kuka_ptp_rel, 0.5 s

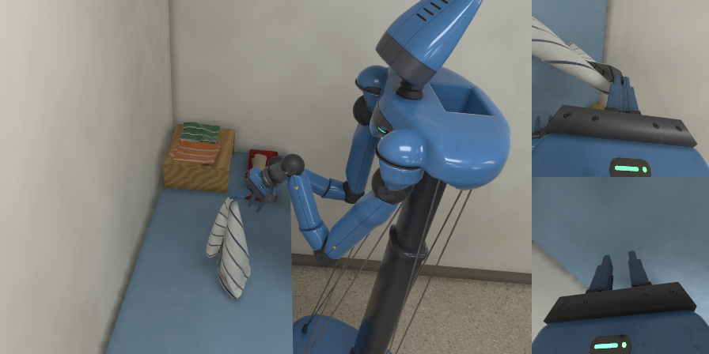R joints 2 -7 119 1 -93 -72, 449 -228 986, 32 0 -95, -89 35 -30, 30. L joints -28 16 139 -22 -105 -78, 524 74 1273, 78 0 -62, 62 1 78, 2. Torso joints 814. Base. Camera 472 1289 2245, -3 -81 -59, -100 -3 9

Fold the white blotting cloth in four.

R: PTP_REL {A1 0.31, A2 -0.20, A3 -0.16, A4 0.33, A5 0.36, A6 -0.68}
L: PTP_REL {A1 -0.48, A2 0.20, A3 0.02, A4 -0.42, A5 -0.27, A6 0.09}
L: GRIP(0.0)
